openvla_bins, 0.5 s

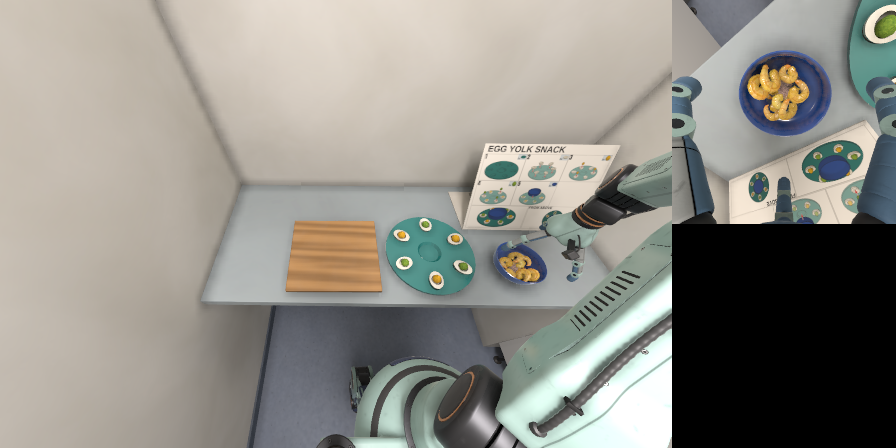R 581 75 642, 1 57 82, -44 -73 52, 142, tips 0 -93 140, 80 46 140, -80 46 140. Base. Head 0 54. Camera 642, 0 -58 -81

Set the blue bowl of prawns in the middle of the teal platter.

127 162 175 128 128 128 255 128 128 128 128 128 128 128 128 128 128 128 128 128 128
